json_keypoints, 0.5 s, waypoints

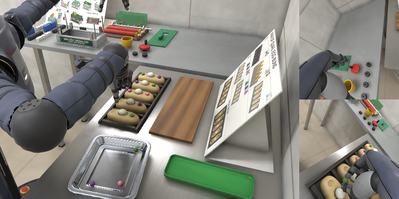R 412 -163 89, -1 -1 -100, 26 96 -1, 1, tips 15 34 124, 16 57 125, 7 43 69, -10 41 61, -21 40 56. L 501 280 254, 0 0 -100, -100 0 0, 96, tips 15 12 123, 21 -106 124, 4 -106 125, -13 -107 122, -28 -104 102. Camera 291 -941 605, 24 79 -56, 96 -30 -1
{"right": {"points": [412.6, -162.4, 208.8, 409.0, -173.4, 88.9, 414.6, -152.9, 88.7], "thumb": [15.0, 33.8, 124.4], "index": [16.2, 56.5, 125.0], "middle": [6.6, 43.5, 68.8], "ring": [-10.3, 41.1, 61.3], "little": [-21.4, 39.6, 55.6]}, "left": {"points": [500.8, 279.6, 374.5, 442.7, 279.7, 254.5, 558.7, 279.9, 254.4], "thumb": [15.1, 12.0, 123.1], "index": [21.1, -105.7, 124.2], "middle": [4.0, -106.2, 125.3], "ring": [-12.5, -106.9, 121.5], "little": [-28.1, -104.4, 102.2]}}

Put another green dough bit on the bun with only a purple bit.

{"right": {"points": [436.1, -111.8, 197.0, 432.3, -120.8, 77.0, 439.7, -102.3, 77.0], "thumb": [15.9, 38.3, 123.1], "index": [16.8, 52.6, 123.8], "middle": [6.6, 43.4, 69.2], "ring": [-10.0, 40.8, 61.4], "little": [-20.9, 39.6, 55.5]}, "left": {"points": [500.9, 280.1, 374.3, 442.6, 280.0, 254.4, 558.6, 280.2, 254.2]}}
